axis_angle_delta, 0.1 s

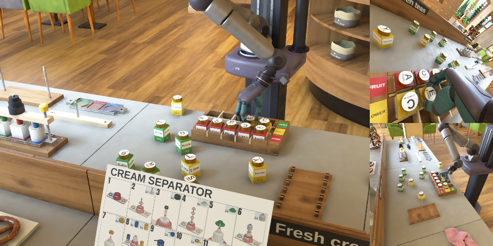R 372 120 85, 1 0 -100, 80 -60 1, 33, tips 15 20 124, 24 67 126, 7 68 126, -10 43 56, -22 42 51. Base. Camera 1737 701 881, -74 -47 -48, -51 86 -5

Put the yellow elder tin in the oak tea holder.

position: 0.0 0.1 0.3; rotation: -0.95 -0.31 -0.02 0.1; gripper: 4.1; thumb: 0.0 -0.5 0.0; index: 0.0 0.5 0.0; middle: 0.0 0.5 0.0; ring: 0.0 0.0 0.0; little: 0.1 -0.1 0.1
